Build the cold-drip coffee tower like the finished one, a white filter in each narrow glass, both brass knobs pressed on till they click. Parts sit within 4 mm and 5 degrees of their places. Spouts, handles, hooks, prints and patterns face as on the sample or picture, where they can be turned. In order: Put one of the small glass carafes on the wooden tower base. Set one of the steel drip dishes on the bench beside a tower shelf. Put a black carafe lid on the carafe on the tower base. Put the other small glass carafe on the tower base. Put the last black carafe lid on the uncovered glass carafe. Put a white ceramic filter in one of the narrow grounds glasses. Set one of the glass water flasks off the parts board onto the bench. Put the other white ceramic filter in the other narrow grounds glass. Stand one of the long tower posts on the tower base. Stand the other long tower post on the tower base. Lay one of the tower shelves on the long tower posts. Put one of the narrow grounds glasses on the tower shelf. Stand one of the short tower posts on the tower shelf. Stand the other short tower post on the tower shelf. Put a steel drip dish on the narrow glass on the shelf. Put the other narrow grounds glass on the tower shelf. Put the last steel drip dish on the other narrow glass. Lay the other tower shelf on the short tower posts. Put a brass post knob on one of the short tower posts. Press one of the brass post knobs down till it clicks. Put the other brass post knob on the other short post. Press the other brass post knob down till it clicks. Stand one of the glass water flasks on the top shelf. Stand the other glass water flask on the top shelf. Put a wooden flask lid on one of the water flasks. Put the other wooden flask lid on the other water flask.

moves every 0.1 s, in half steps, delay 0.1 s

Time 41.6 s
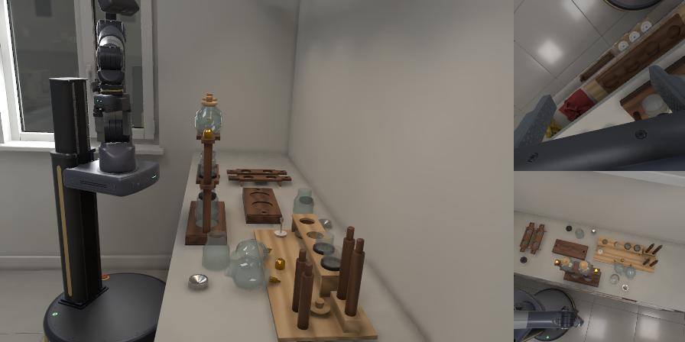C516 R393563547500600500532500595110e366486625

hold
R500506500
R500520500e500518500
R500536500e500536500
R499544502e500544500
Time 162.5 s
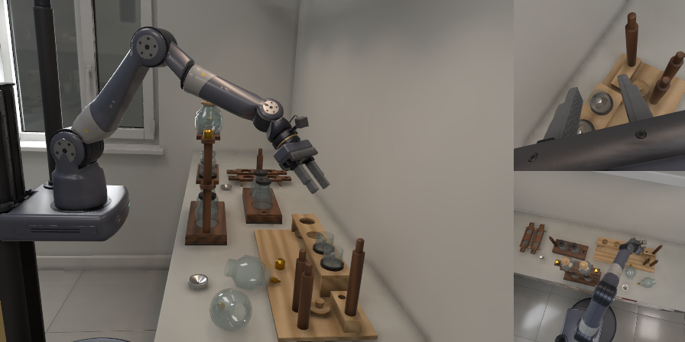C516 R543573474558566452437500422043e434497514

R520524399499512497500
R518522411499510497500
R513516432498508499500
R507508460498506499500
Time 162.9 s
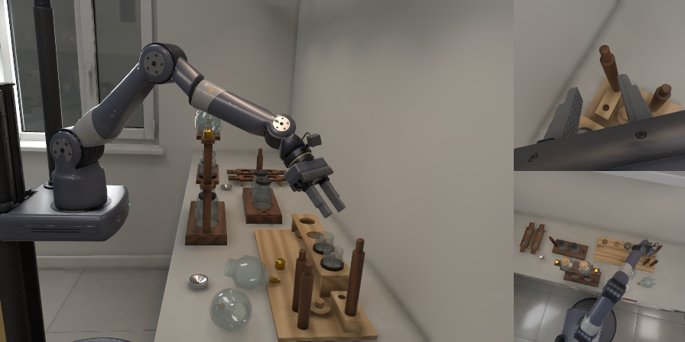C516 R548579453555565447431500428043e442507504

R501502484
hold
R498498499
hold
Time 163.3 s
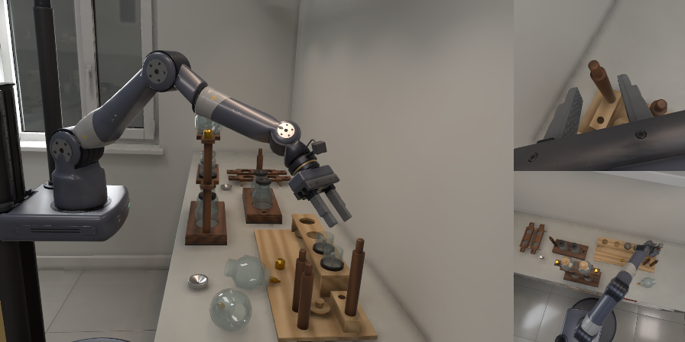C516 R550580447553565445429500430043e444510502

R500500500
R504506495
R512512489
R522522480
R530530474
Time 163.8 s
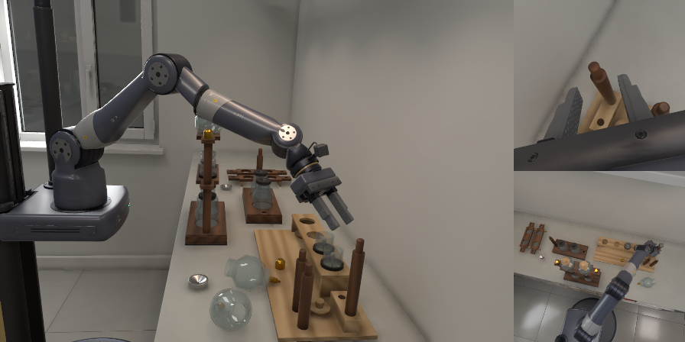C516 R551582446553565445429500430043e445512501

R531534471
R528528474
R519520481499498497500
R511512487499498497465
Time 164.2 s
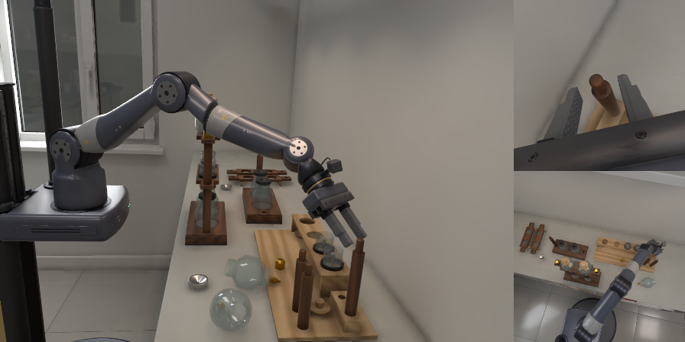C516 R558589440553565446429500430043e451523497

R505506493
R501502498
hold
hold
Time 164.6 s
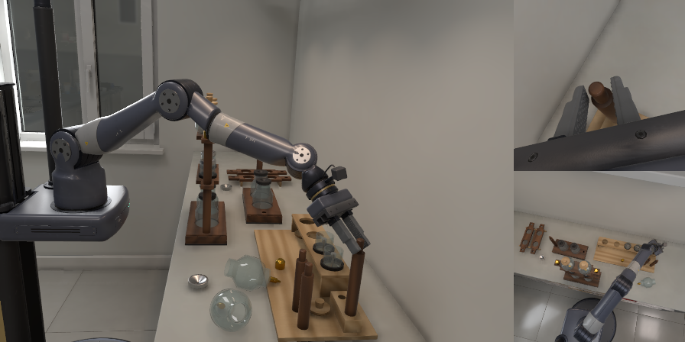C516 R560591438554564446429500429024e453526496

hold
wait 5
R497498503
hold
hold
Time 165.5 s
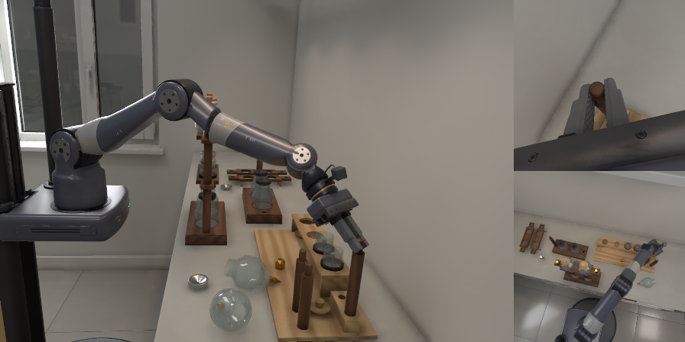C516 R560591439554564446429500429014e453526496

hold
R497486501
R497472501
R497460501
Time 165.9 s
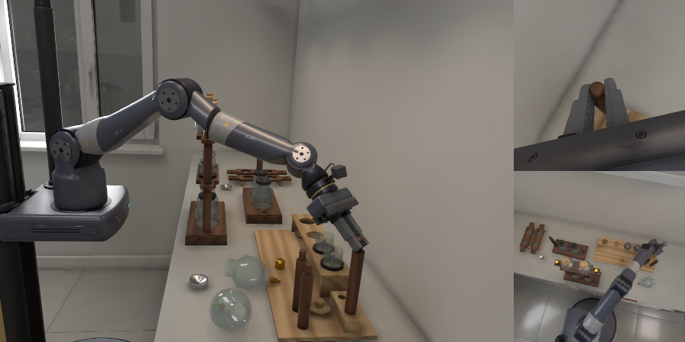C516 R560589439554564446429500429014e452525496

R499456502
R500448500
R498444499
R496448501
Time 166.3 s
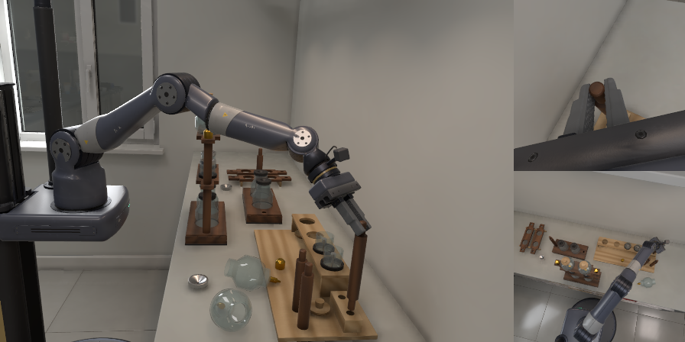C516 R560581439554564446429500429014e451522497

R496460505500502500500
R494468513
R487470525500504500500
R475464540500506500500
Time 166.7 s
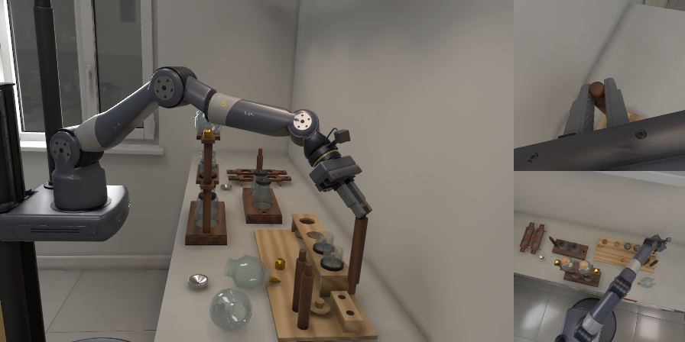C516 R559571441554564445428500430014e449519498

R470452555500508500500
R464442566500510500500
R461440571500512500500
R460438573500512500500
